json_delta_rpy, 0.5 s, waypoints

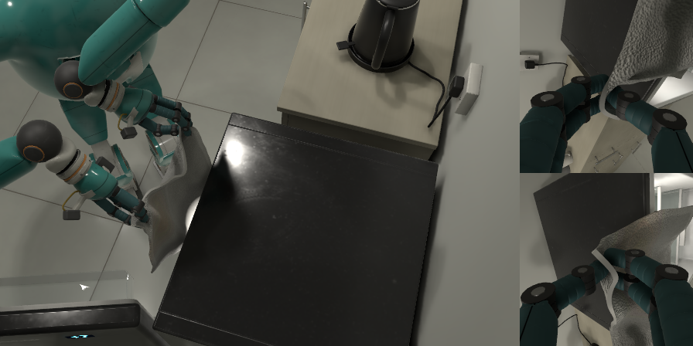R 578 -67 1026, 55 39 -74, -57 -47 -67, 0, tips 0 -6 142, 12 6 145, -12 4 144. L 435 89 1022, 45 66 -61, -20 -59 -78, 0, tips 0 7 146, 12 -5 147, -12 -5 147. Camera 1015 -43 1984, -39 21 -90, 48 88 0

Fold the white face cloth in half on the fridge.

{"right": {"position": {"x": 40.9, "y": -9.8, "z": 91.2}, "rotation": {"roll": 3.0, "pitch": -5.2, "yaw": -3.7}, "thumb": {"thumb_x": 0.0, "thumb_y": 22.0, "thumb_z": -13.3}, "index": {"index_x": 0.0, "index_y": -19.2, "index_z": -10.8}, "middle": {"middle_x": 0.0, "middle_y": -18.2, "middle_z": -9.8}}, "left": {"position": {"x": 11.0, "y": 3.6, "z": 100.7}, "rotation": {"roll": 4.7, "pitch": 1.9, "yaw": 3.1}, "thumb": {"thumb_x": 0.0, "thumb_y": -32.5, "thumb_z": -21.5}, "index": {"index_x": 0.0, "index_y": 25.2, "index_z": -15.5}, "middle": {"middle_x": 0.0, "middle_y": 26.2, "middle_z": -15.5}}}
